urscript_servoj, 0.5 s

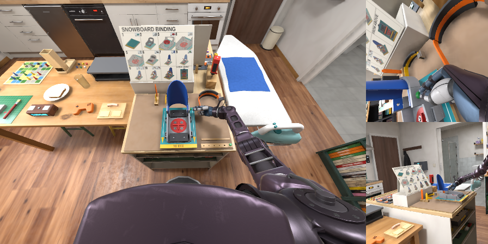R joints 33 17 -26 43 101 -57 31, 557 -56 92, -7 100 0, 71 5 -70, 0, tips 13 35 104, 20 42 105, 5 41 105, -8 34 51, -18 34 46. Torso joints 851. Base. Head 2 60. Camera 118 0 695, 50 2 -87, 3 -100 0
servoj([0.5701, 0.3002, -0.4620, 0.7578, 1.7680, -0.9879, 0.5393])
rq_move(255)
set_thumb([0.013, 0.035, 0.104])
set_index([0.020, 0.042, 0.105])
set_middle([0.005, 0.041, 0.105])
set_ring([-0.008, 0.034, 0.051])
set_little([-0.018, 0.034, 0.046])
set_torso([0.851])
set_base([0.000, 0.000, 0.0000])
set_head([0.0325, 1.0477])

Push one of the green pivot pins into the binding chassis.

servoj([0.5613, 0.2903, -0.4690, 0.7804, 1.7552, -0.9687, 0.5589])
set_thumb([0.013, 0.039, 0.103])
set_index([0.019, 0.041, 0.105])
set_middle([0.005, 0.039, 0.104])
set_ring([-0.008, 0.035, 0.050])
set_head([0.0311, 1.0475])
